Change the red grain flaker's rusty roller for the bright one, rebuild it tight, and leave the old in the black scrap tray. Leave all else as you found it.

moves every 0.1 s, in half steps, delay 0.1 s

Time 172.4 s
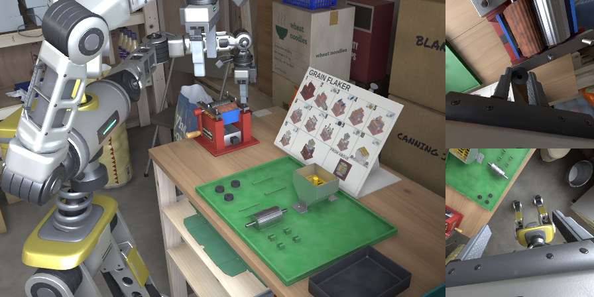C528 R487583489500600500482500402110e437549442 L511665636500600500516500599028e441611620

hold
L500486500500510500500
L499472496500524500500
L498462474500546500500
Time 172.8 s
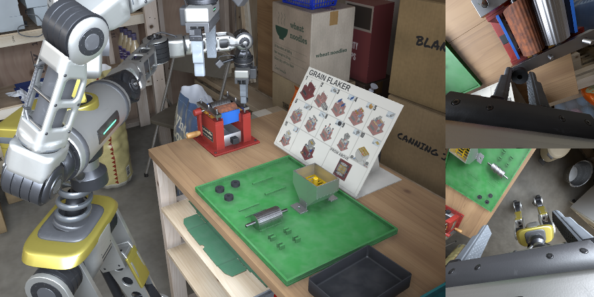C528 R487583489500600500482500402110e437549442 L511665636500600500519500598028e441611620

L497462448500566500500e486480500
L498476415500582500500e486482500
L496498389498590500500e488486500
L494520377498594500500
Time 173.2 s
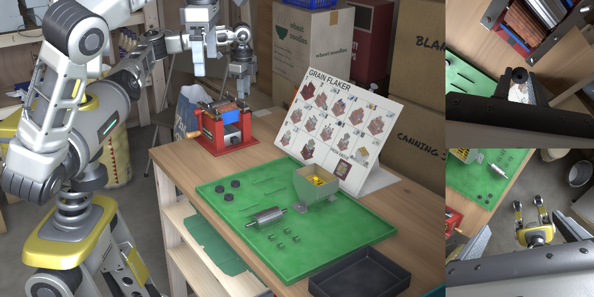C528 R487583489500600500482500402110e437549442 L511658625500600501560499580028e439607620

L493536375498596500500
L496546377498596500500
L496552379500594500500
L496554381500594500500
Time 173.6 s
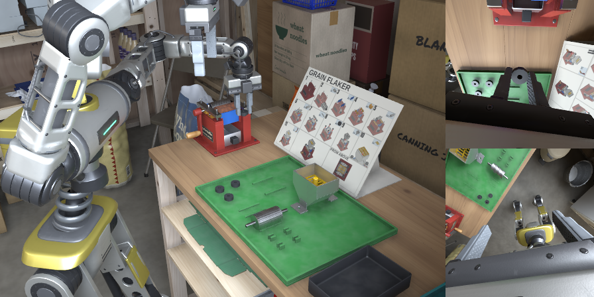C528 R487583489500600500482500402110e437550442 L509664599500600500598500522028e440610620

L497554383500594500500e551594479
L497556383498594500500e554594469
L495558383498594500500
L493560386500594500500
